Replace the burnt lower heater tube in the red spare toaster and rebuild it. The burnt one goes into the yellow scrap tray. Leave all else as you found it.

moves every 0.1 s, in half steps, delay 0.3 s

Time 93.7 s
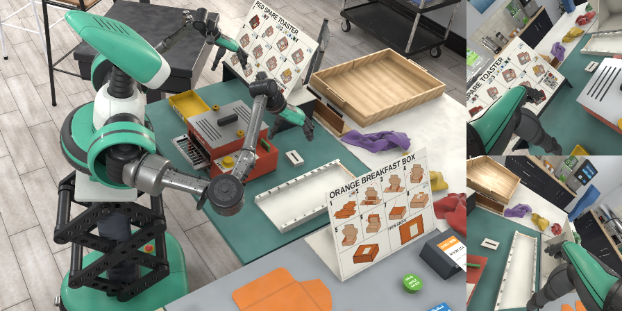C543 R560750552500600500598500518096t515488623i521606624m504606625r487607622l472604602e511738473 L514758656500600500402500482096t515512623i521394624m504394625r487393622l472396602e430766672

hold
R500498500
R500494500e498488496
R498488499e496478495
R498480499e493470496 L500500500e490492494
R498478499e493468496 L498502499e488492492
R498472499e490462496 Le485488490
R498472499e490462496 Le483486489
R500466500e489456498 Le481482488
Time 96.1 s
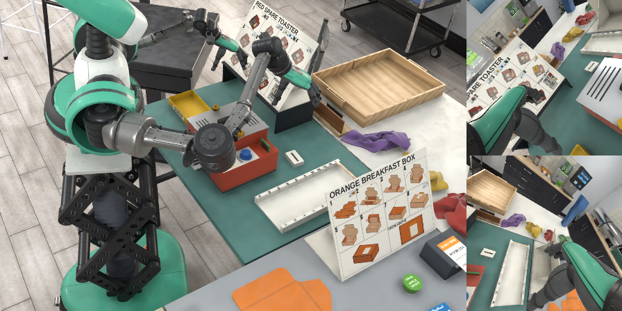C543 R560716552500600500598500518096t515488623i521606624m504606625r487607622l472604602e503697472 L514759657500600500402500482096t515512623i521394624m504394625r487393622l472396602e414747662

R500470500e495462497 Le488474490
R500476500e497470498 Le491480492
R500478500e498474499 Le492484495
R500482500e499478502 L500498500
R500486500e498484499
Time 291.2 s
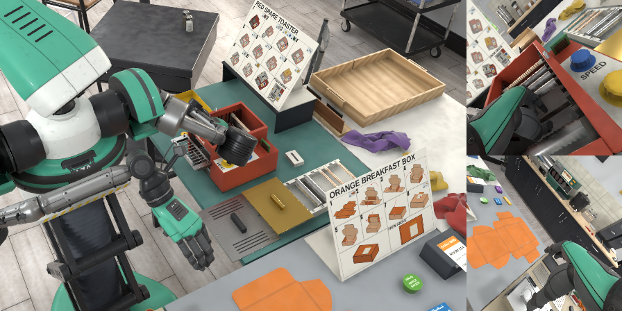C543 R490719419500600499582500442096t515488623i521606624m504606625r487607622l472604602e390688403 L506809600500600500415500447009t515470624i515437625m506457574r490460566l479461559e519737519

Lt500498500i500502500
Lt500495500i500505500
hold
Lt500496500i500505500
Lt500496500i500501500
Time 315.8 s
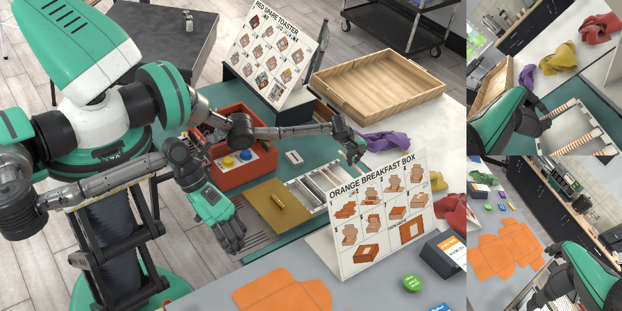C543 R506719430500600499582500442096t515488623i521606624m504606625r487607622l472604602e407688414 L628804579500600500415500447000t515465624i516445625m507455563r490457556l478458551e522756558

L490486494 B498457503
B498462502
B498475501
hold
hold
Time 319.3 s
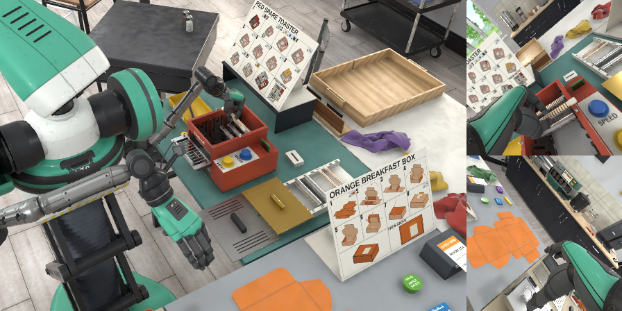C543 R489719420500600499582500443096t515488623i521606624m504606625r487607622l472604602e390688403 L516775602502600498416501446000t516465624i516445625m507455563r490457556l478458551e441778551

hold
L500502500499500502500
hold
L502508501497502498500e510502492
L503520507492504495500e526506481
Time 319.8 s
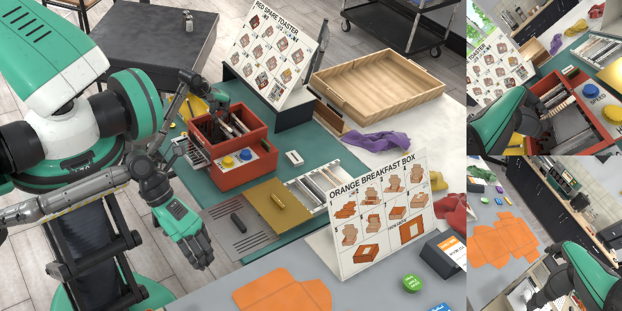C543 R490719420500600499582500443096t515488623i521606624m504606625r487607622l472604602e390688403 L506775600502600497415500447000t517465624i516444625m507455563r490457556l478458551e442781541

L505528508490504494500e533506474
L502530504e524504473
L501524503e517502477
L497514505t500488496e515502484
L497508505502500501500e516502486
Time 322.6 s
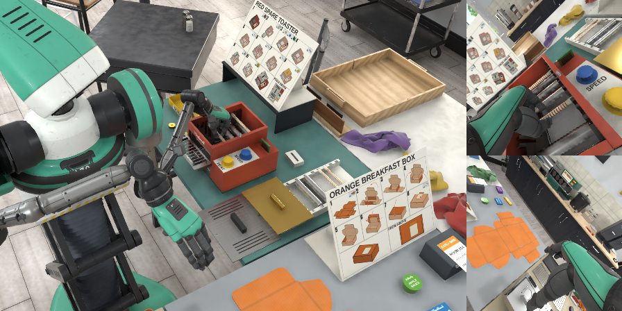C543 R489719420500600499582500443096t515488623i521606624m504606625r487607622l472604602e390688403 L507795601498600502414500449000t516464624i516444626m507455563r490457556l478458551e456781520

L500550500e529488469
L500540500e525490476
L500532500e521492482
L500524500e518494487
L500516500e516494489
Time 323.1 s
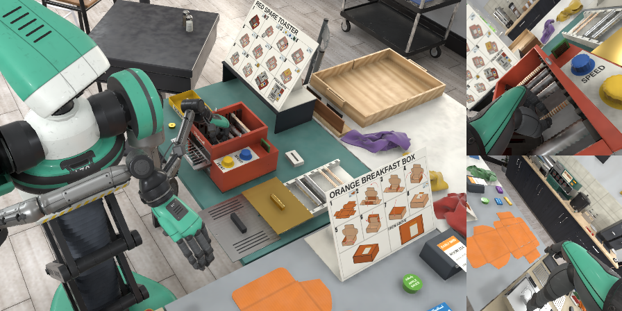C543 R490719420500600499582500443096t515488623i521606624m504606625r487607622l472604602e390688403 L507805601498600502414500449000t516464624i516444626m507455563r490457556l478458551e461779514

L500508500e510496495
Le505498496
hold
hold
Lt501494498i501505498
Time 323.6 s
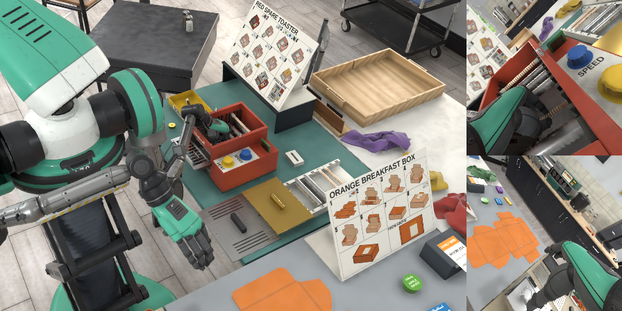C543 R489719420500600499582500443096t515488623i521606624m504606625r487607622l472604602e390688403 L507810601498600502414500449000t516464624i516444626m507455563r490457556l478458551e465777510

Lt499500500i500500501
Lt500501500i500499500
Lt500502500i500499499
Lt500502500i500499499
Lt500503500i499497500
Lt500504500i499495500m500501504r500502504l501502502
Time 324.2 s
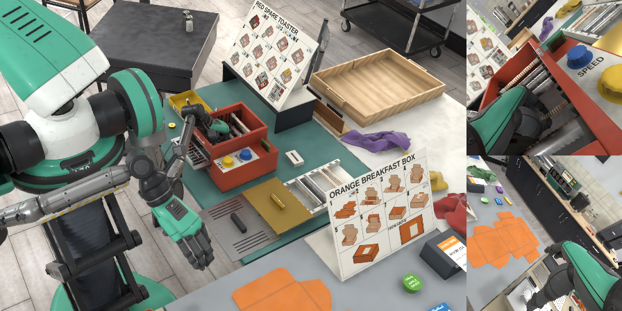C543 R489719419500600499582500443096t515488623i521606624m504606625r487607622l472604602e390688403 L507810601498600502414500449001t515465624i516442627m507455563r490457556l478458551e466777510

Lt500503500r500501503l501503503
Lt500501500m500502505r500502507l500502505
Lm500500506r500500504
Lr500500504l500500503
Lm500499504r500500502
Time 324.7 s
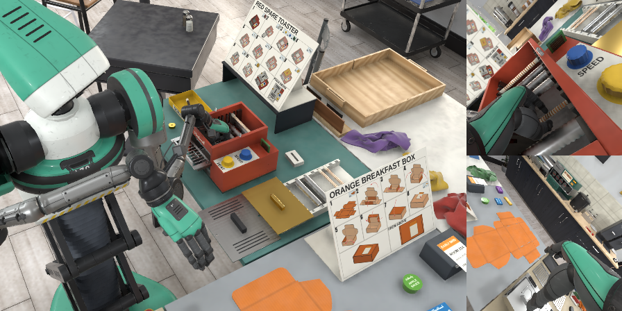C543 R489719420500600499582500443096t515488623i521606624m504606625r487607622l472604602e390688403 L507810601498600502414500449008t515470624i515438625m507456566r490458558l479460553e466777510

Lr500500502l501500502
Lm499500502
Lr500500502l501500502
L499498502r500501501l500500501
L500484500m500500501r500501501l500500501e520496499
L500468500e537490498
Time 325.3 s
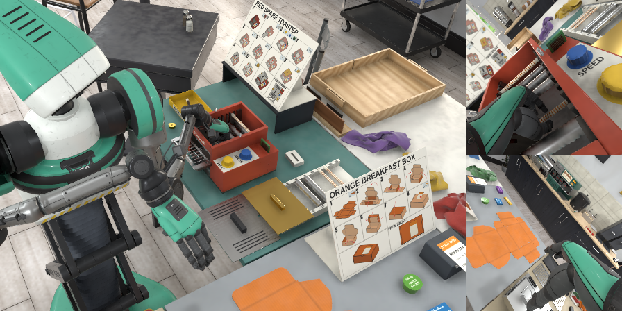C543 R489719420500600499582500443096t515488623i521606624m504606625r487607622l472604602e390688403 L506810601498600502414500449008t515470624i515437626m506457573r490459565l479461558e465777510

L500454500e537492502
L500444500e523496512
L500428500e519500522
L499414502
L499408502
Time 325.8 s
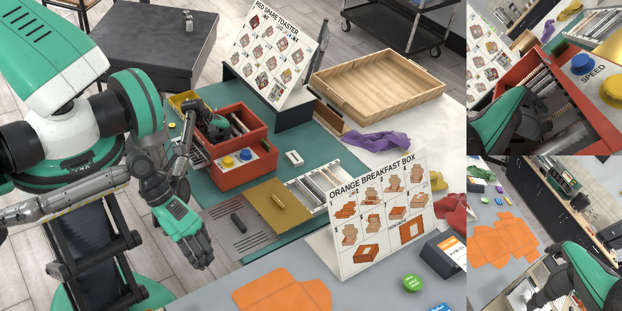C543 R490719420500600499582500443096t515488623i521606624m504606625r487607622l472604602e390688403 L506803601498600502414500449008t515470624i515437626m506457574r490460566l479461560e471776510

L499412502
L502442501
hold
hold
hold
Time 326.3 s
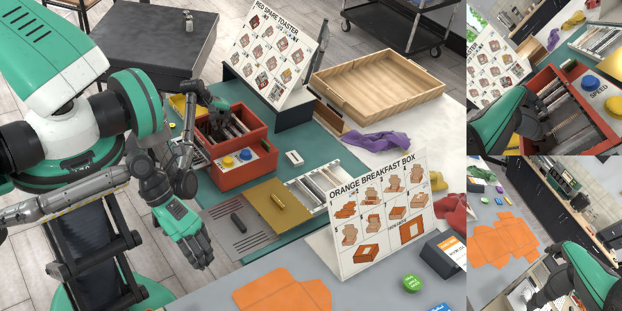C543 R489719420500600499582500443096t515488623i521606624m504606625r487607622l472604602e390688403 L506782601498600503414500449008t515470624i515437626m506457574r490460566l479461560e476776518

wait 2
Lt500505501i500494501m500500504
Lt499517502i501480502m499497520
Lt500532501i503468501m498477542
Lt500536498i506467498m500445544
Lt501526497i505479497m500447528
Lt500513497i505489497m502461508
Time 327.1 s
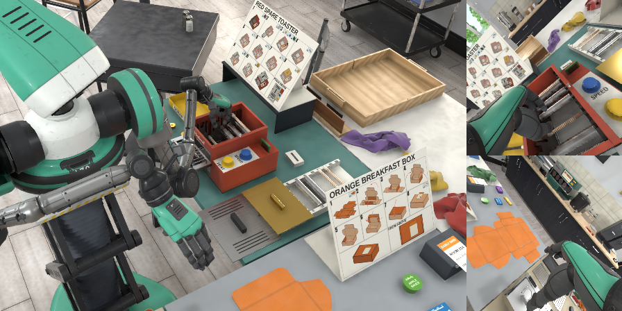C543 R489719420500600499582500443096t515488623i521606624m504606625r487607622l472604602e390688403 L507781601498600502414500449017t515475625i515429627m506457581r490460566l479461560e477776520

Li503496499m501483500
hold
hold
L500488500t500495501i500501500m500501500
L501478498t500489501i500507501m500507500
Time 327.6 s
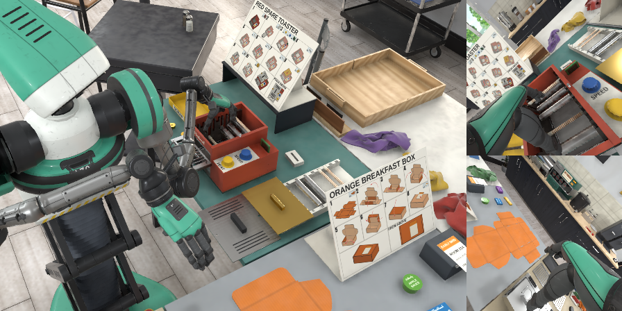C543 R489719420500600499582500443096t515488623i521606624m504606625r487607622l472604602e390688403 L507781601498600502414500449096t515512623i523395625m506396626r490460566l479461560e477776520

L503480499t500485501i500512501m500512500
L507490497t500487500i500514500m500512500
L514496493t500488500i500511500m500512500
L527498487t500487500i500511500m500512500
L555498473t500485500i500512500m500512500
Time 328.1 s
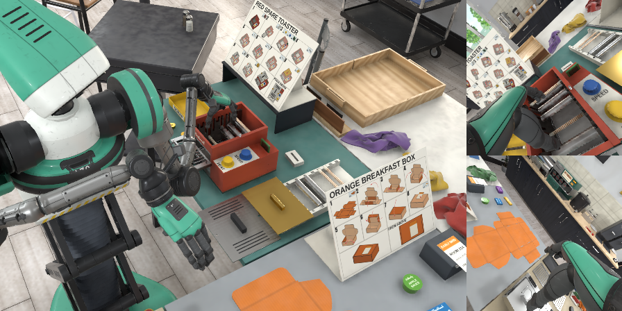C543 R489719420500600499582500443096t515488623i521606624m504606625r487607622l472604602e390688403 L507778601498600502414500449085t515501624i523402625m506401625r490460566l479461560e478776521

L582500460t500487500i500512500m500512500
L601500453498500499500t500491500i500512500m500512500
L607500452t500498500i500505500m500511500
L608504450499498497500t500498500i500505500m500505500
L606512449t500500499i500501500m501500500e517482466
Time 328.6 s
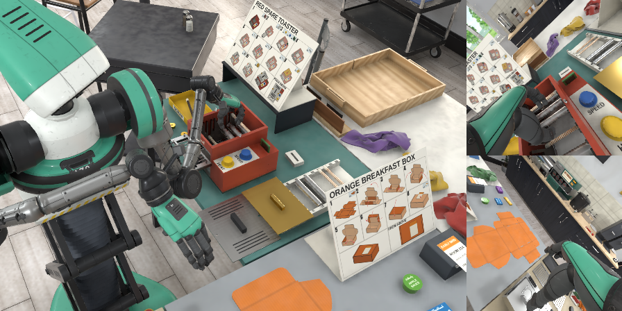C543 R489719420500600499582500443096t515488623i521606624m504606625r487607622l472604602e390688403 L517778596498600502414499449045t515481624i523422625m506420625r490460566l479461560e479775517

L603524450t500494499i500504499m500501499r500500499l500500499
L602532451t500500499i500501500m500501500r500501500l501500500
L599542452t500496500i500502500m500503500r500500499l500500499
L598546454498498499500t500502501i500500501m500501501r500500501l500500501
L596552454t500498500i500501500m500501500r500499500l500499500
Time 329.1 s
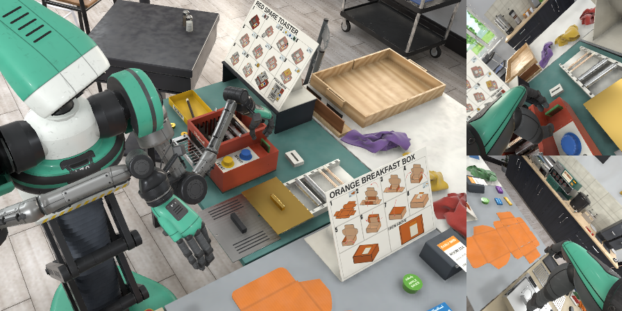C543 R489719420500600499582500443096t515488623i521606624m504606625r487607622l472604602e390688403 L544780583499600501415500448032t515476624i523430625m506429625r490460566l479461559e483771510

L595554456t500502501i501500500r500500501l500500501
L595558456499500497500t500501500
L593558458i500499500
L592558457499498497500
L588554459
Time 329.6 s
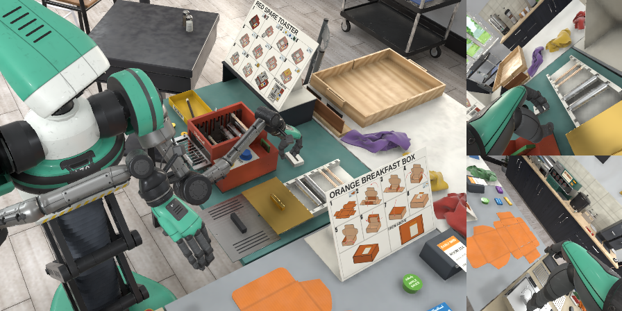C543 R489719420500600499582500443096t515488623i521606624m504606625r487607622l472604602e390688403 L569792571498600500415499447028t515474624i523431625m506431625r490459566l479461559e487768507

L575546465
L559536474
L532520487
L512506496
hold
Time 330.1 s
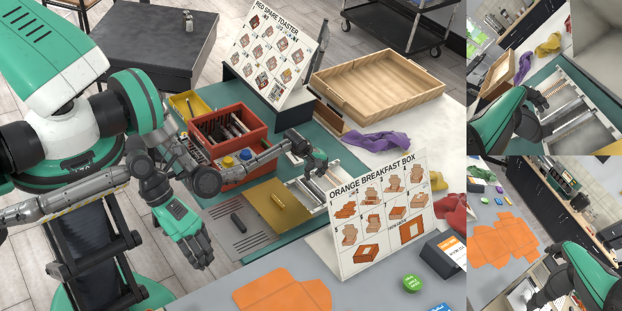C543 R490719420500600499582500443096t515488623i521606624m504606625r487607622l472604602e390688403 L591806561499600500415499447030t515476624i523431625m506431625r490460566l478461560e495763510

hold
hold
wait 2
L499502502
hold
hold
